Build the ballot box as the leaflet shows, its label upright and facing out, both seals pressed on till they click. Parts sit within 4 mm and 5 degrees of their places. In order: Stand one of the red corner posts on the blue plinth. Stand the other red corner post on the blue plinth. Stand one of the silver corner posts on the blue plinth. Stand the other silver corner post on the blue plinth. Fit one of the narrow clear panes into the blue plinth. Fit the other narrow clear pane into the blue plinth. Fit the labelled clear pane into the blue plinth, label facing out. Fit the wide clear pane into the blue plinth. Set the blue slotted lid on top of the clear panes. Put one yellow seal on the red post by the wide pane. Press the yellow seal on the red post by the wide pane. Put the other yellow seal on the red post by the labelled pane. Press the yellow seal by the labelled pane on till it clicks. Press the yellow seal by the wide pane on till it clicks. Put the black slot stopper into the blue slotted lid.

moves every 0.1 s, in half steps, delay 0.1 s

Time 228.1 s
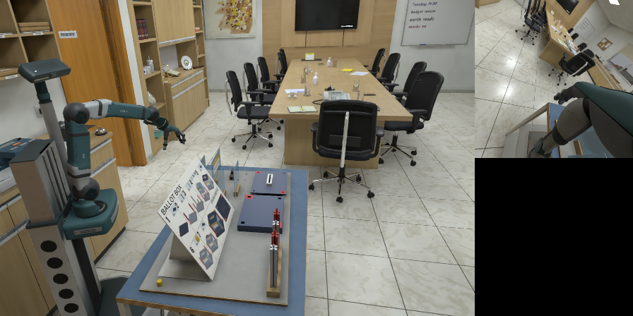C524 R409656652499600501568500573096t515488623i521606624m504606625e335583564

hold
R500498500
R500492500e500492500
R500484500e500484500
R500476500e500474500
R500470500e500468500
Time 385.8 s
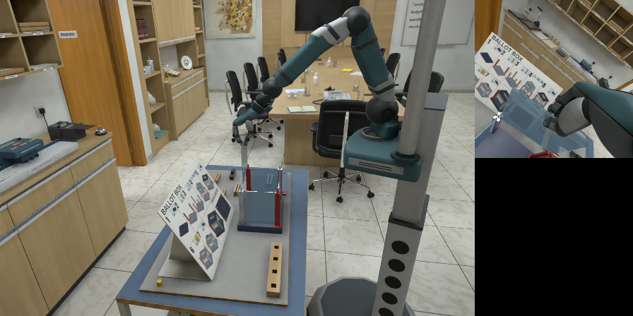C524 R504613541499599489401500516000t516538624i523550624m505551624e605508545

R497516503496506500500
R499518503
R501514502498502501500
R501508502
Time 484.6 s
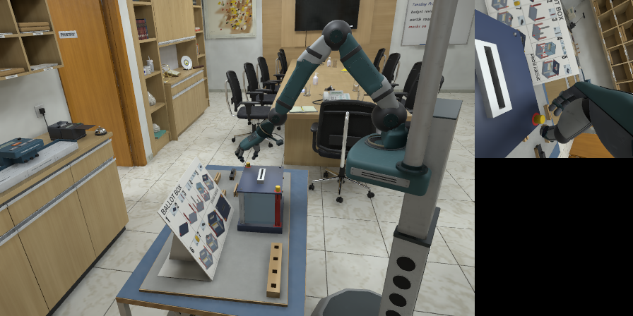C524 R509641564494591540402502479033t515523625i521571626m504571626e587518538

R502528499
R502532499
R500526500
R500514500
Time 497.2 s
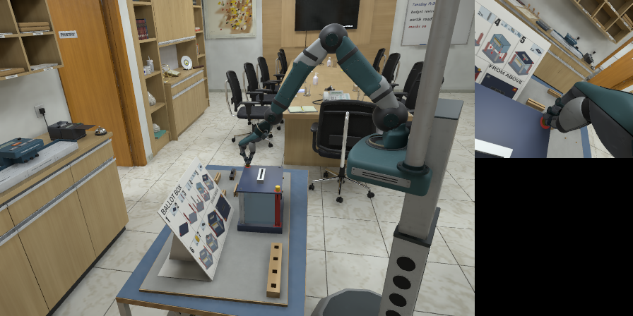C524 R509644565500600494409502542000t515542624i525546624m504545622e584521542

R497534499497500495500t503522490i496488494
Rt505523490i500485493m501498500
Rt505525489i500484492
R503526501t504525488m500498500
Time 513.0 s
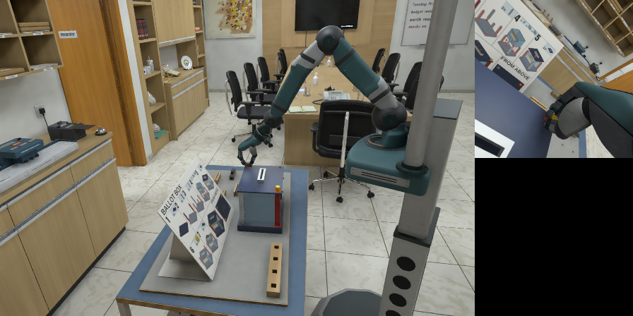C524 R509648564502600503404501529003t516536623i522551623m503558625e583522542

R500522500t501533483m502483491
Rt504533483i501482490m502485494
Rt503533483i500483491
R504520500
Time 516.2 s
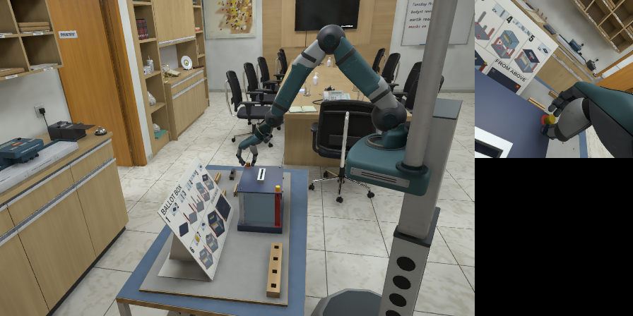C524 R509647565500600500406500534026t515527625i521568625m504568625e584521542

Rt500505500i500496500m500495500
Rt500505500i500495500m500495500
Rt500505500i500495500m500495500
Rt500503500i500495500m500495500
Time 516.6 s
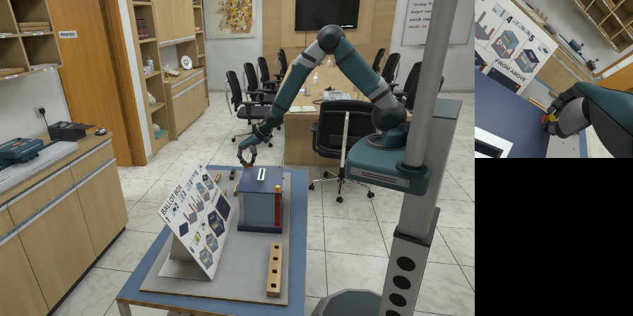C524 R509647565500600500406500534015t515532625i521562625m504562625e584521542

Rt500500499i500495500m500499500
Rt500503499i500499500m500499499
Rt501509498i500497499m500498499
Rt501514497i500495498m500496499
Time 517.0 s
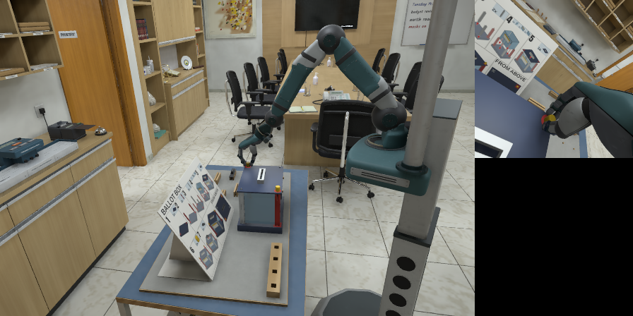C524 R509647565500600500406500534012t515532625i521559626m504560625e584521542

Rt501512497
Rm501495498
Ri499495498
hold
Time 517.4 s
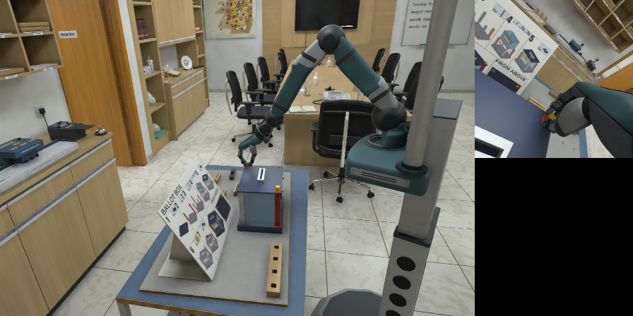C524 R509647565500600500406500534010t516535625i522559625m504560626e584521542

Rt500510497
hold
hold
hold
R500498500
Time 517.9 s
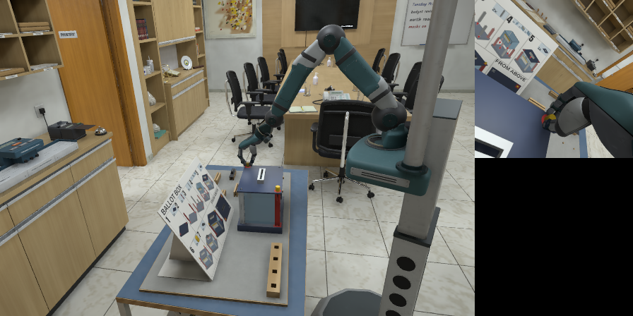C524 R509647565500600500406500534010t516534625i521559625m504560626e584521542

R500496500
R500496500
R500496500
R500496500
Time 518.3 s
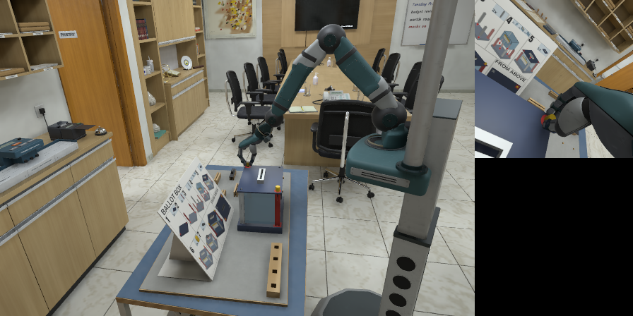C524 R509646565500600500406500534010t516534625i521559625m504560626e584521542

hold
hold
hold
hold
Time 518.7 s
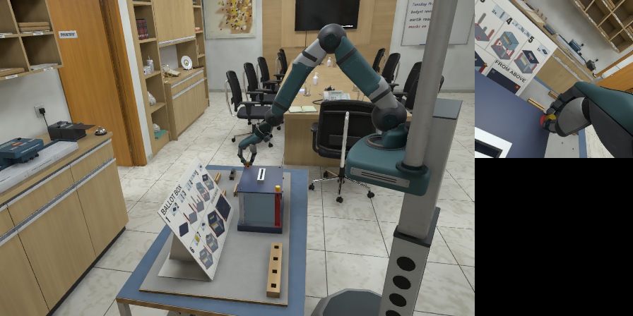C524 R509646565500600500406500534010t516534625i521559625m504560626e584520542

R500490500
R500480500
R500476500
R502480499
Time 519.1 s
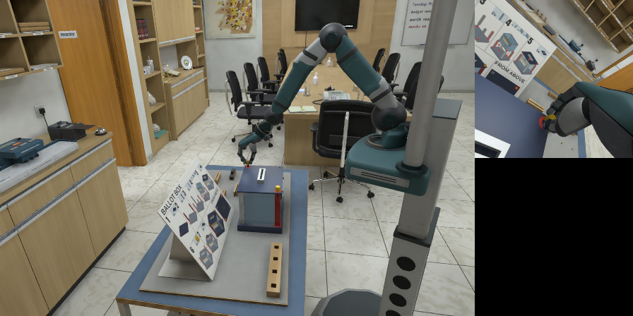C524 R509644565500600500406500534010t516534625i521559625m504560626e586519541

R500488500
hold
hold
hold
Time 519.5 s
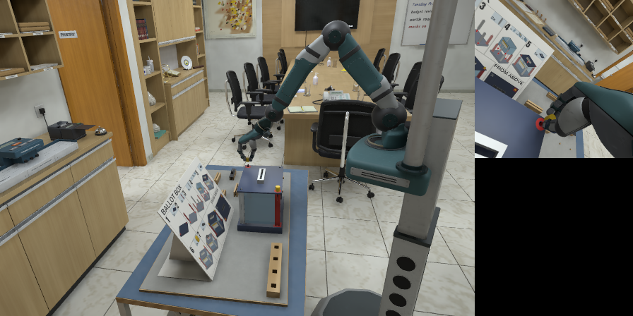C524 R509641565500600500406500534010t516534625i521559625m504560626e587518540

hold
R502512499
R502522499
R500524500
R500520500
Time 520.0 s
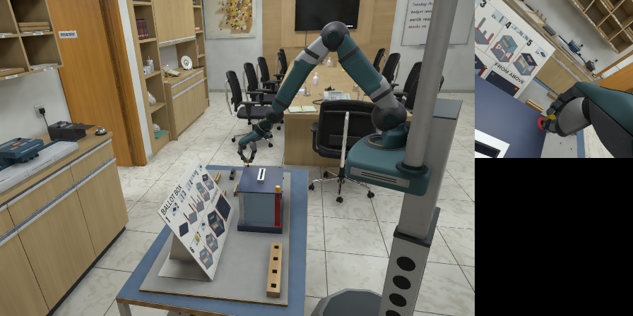C524 R509643565500600500406500534010t516534625i521559625m504560626e586519541

R501516502
R501512502
R500508500
hold
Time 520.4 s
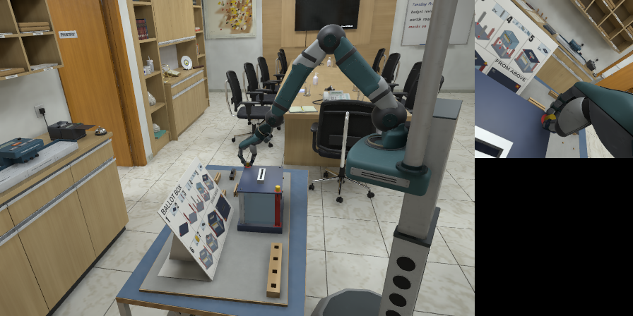C524 R509647565500600500406500534010t516534625i521559625m504560626e584521542

hold
Rt500512496i500494498m500494497
Rt500510497i500495499m500495498
Rt500503499i500499499m500499499
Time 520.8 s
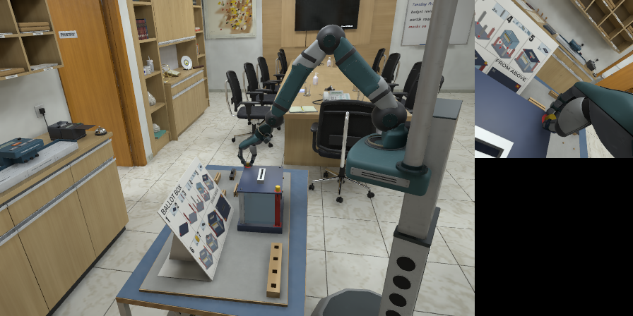C524 R509647565500600500406500534010t516535625i521559625m504560625e584521542

Rt500499500i500501500m500501500
Rt500497500i500503500m500503500
Rt500495500i500505500m500505500
Rt500489499i499512500m500511500
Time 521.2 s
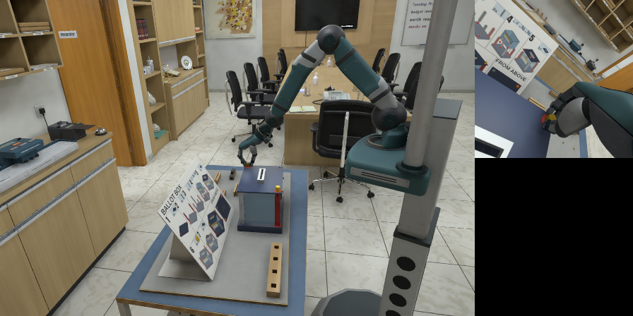C524 R509647565500600500406500534013t516533625i522560625m504561625e584521542

Rt500491500i499508500m500508500
Rt500495500i500505500m500504500
hold
hold
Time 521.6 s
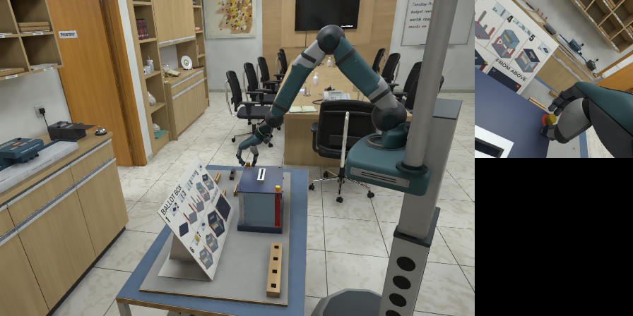C524 R509647565500600500406500534032t515523625i521570625m504570625e584521542

R500498500
R500482500
R496468502
R482470509
R467484515
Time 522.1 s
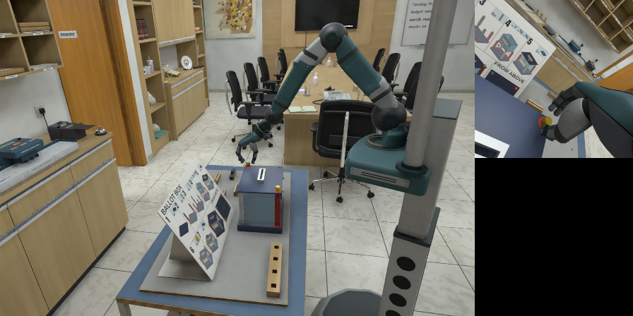C524 R508643565500600500406500534032t515523625i521570625m504570625e586520541

R471502514499502498500
R486514507
R498518501
R502520499
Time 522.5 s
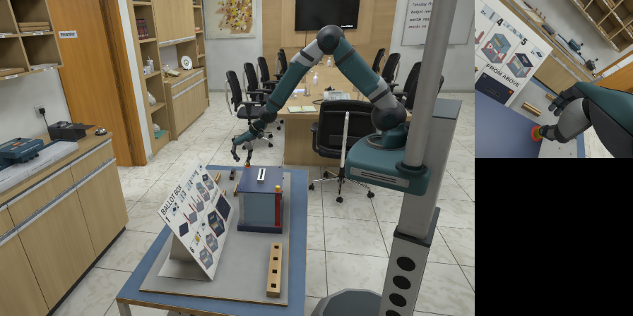C524 R503643567500600500406501534032t516523625i521570625m504570625e583521542

R500526500
R498528501
Rt500502500
R500528500501500502500
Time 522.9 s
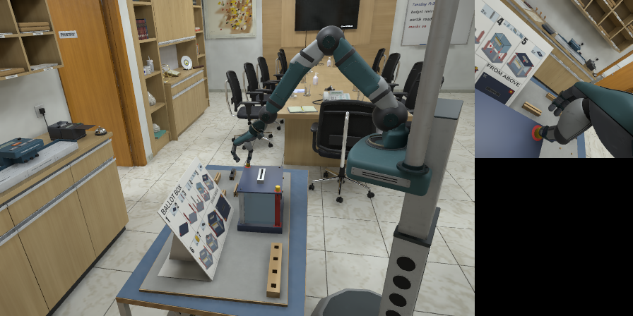C524 R503644567501600500406501534033t515522624i521570625m504570625e582522542

Rt500503500
hold
Rt500504500
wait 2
Rt500504500
hold
Rt500505501
R499528503
hold
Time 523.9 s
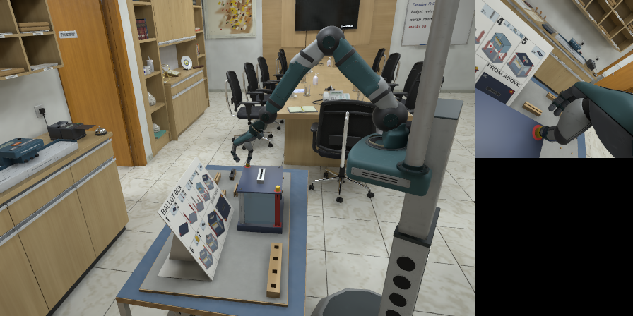C524 R503644567501600499406501534032t515523624i521570625m504570625e582522542

hold
R499528503t500505500
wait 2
Rt500505499
hold
Rt500505499
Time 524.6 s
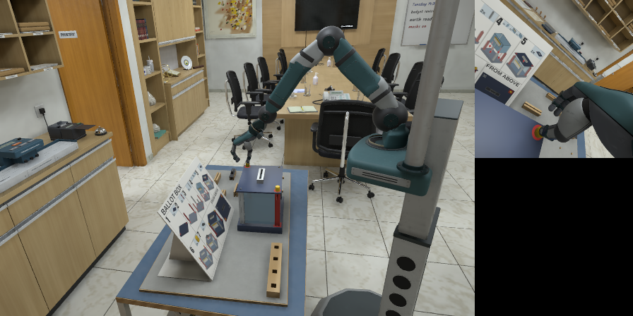C524 R503643567501600499406501535032t515523625i521570625m504570625e582522543

hold
hold
R500528500
R502524499
R502516499
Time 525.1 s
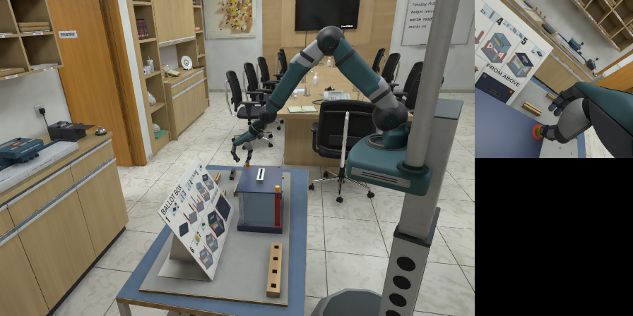C524 R503644567501600499406501535030t515525624i521570625m504570625e582522542

R500506500t499503500
R501496502
R501488502t499501500
R500488500t500499500
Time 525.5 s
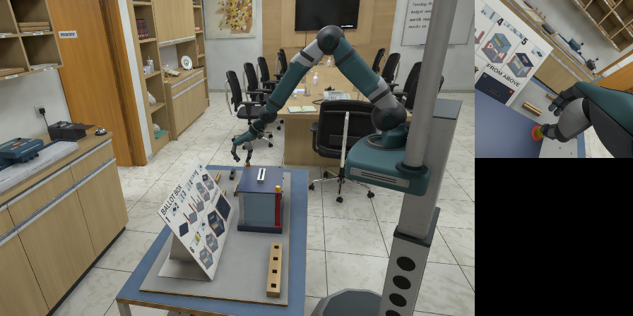C524 R503643567501600500406501534028t515527624i521570625m504570625e583522542

Rt500497500
hold
hold
R507502497t501504500i500496500m500495500
